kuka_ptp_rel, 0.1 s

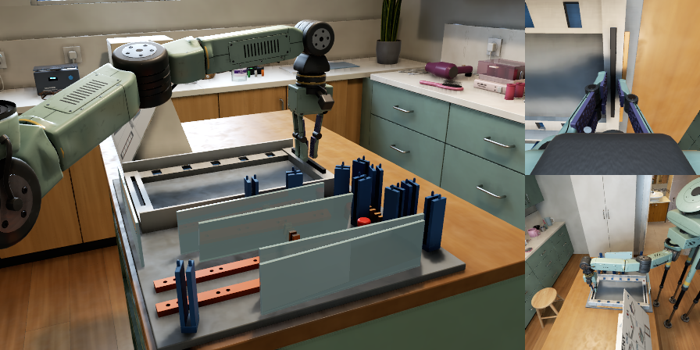R joints -31 105 97 49 75 96 92, 887 81 57, -3 2 -100, 94 -34 -3, 17. Torso joints 618. Base. Camera 149 -623 405, 60 71 -37, 75 -66 -3

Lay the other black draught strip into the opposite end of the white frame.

PTP_REL {A1 0.59, A2 1.39, A3 -0.64, A4 -1.14, A5 -0.44, A6 1.73, A7 1.76}
GRIP(20.1)
